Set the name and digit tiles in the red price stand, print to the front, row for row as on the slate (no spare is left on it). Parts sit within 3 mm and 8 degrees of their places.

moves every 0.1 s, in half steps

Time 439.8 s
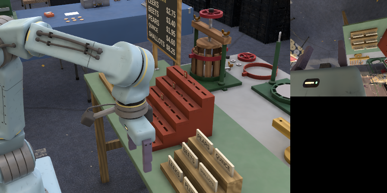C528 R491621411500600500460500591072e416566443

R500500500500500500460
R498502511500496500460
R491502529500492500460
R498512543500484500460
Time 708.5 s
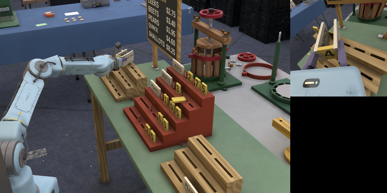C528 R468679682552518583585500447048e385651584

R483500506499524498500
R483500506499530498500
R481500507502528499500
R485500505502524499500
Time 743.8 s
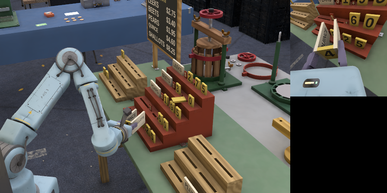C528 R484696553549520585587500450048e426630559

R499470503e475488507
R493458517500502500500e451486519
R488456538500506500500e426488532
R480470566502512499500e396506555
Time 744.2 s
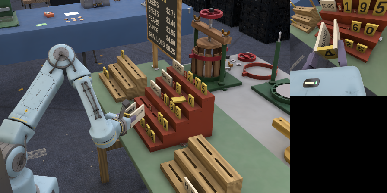C528 R484689556550520584586500449048e416627563

R478490590502520499500
R478500603500524500500
R478500603500526500500
R479502600502526499500
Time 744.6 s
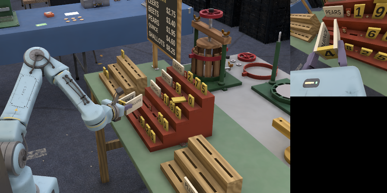C528 R478687578563520575576500435048e386637578

R480502596502524499500
R480502596500524500500
R478502596499526498500
R478504596501526497500
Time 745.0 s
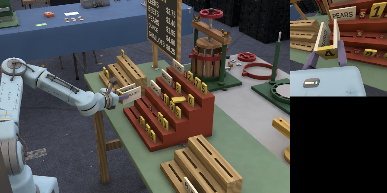C528 R474687599576519562563500422048e360650582

R478506596501524497500
R479516594502526499500
R479530592500526500500
R482554576499524498500
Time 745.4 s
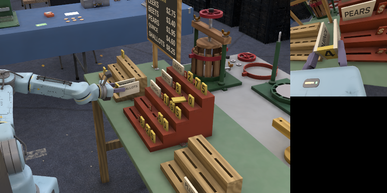C528 R470690619587518546547500412048e347663582

R485578556501520497500
R492584532500512500500
R496572512500506500500
R500546500
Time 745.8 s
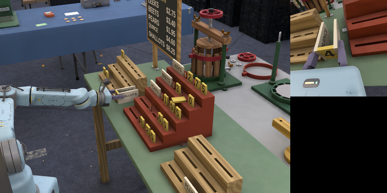C528 R468706627591517537537500407048e345682584

R500528500
R500510500
hold
hold
hold
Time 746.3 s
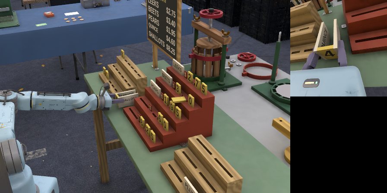C528 R467709627591517537537500407048e344685584

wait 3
R500502500
R501508502
R501510502
R502508499
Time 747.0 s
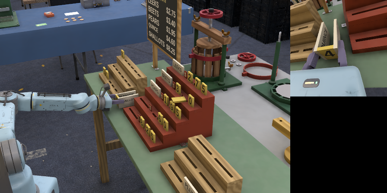C528 R468711627591517537537500407048e345687584

R499506498
R500508500
hold
hold
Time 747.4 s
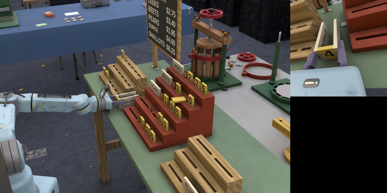C528 R468712627591517537537500407048e345688584

hold
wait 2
R500500500500500500510
R500500500500500500504
hold
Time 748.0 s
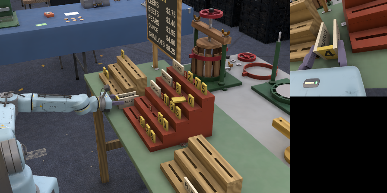C528 R468712627591517537537500407055e345688584

hold
hold
hold
R501500497500500500508
R501500496
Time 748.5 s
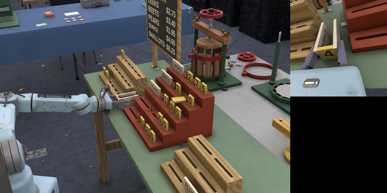C528 R468712627591517537537500407052e345688584

R502500495
R502500495
hold
hold
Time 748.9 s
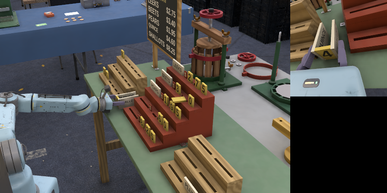C528 R468712626591517537537500407060e345688584

hold
R500472500
R500446500498500501500
R501438497498500505500
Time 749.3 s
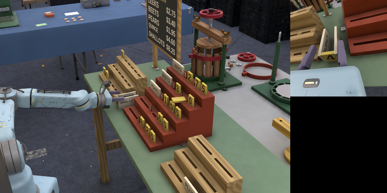C528 R468706626591517537537499407060e345682584

R504450499495500510500
R506470500492500520500
R507490502490500531460
R507496502487500536500
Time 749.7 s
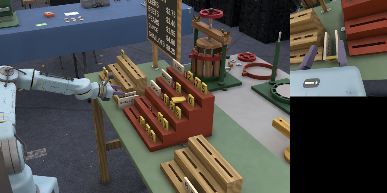C528 R469699626588532535537499407058e351657582

R505496502485500537500
R505498502486500534500
R505498502486500534500
R503500503487500536500
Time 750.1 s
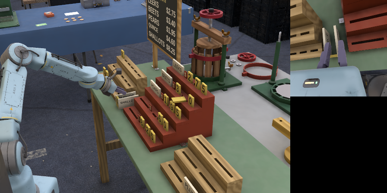C528 R470699626576557530537499407020e371629573

R503496503487500536500
R503496501485500537500e610446450
R501500502485500537500
R501504502487500536500
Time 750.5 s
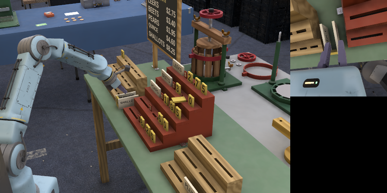C528 R471699627556580521537499407020e394617563

R499504503487500536500
R498504501487500536500
R498508501487500536500
R497516499488500532500
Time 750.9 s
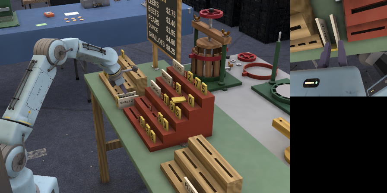C528 R471700627532594513537499407020e410618559

R497520499491500524500
R496518501496500514500
R500516500498500505500
hold
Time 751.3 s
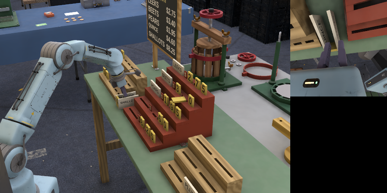C528 R470703627524597509538499407020e415622559

R500504500
hold
hold
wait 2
R498510501
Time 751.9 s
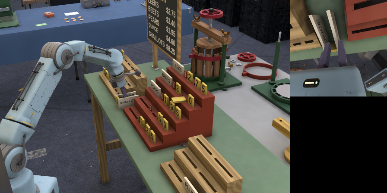C528 R470704627524597509538499407020e415622560

R496522501
R496532501
R499532503
R499526504
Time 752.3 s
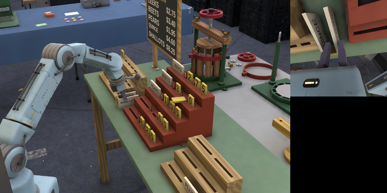C528 R470710627524597509538499407020e416625561

R498518505
R497510503
hold
hold
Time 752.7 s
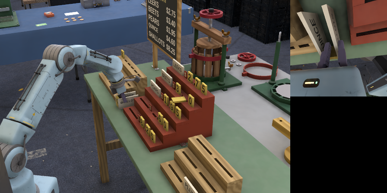C528 R469712628524597509538499407020e416626562

R500500500502500499480
hold
hold
hold
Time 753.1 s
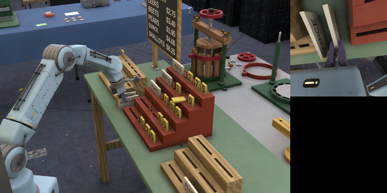C528 R469712628524596510538500407007e416626562

hold
hold
hold
hold
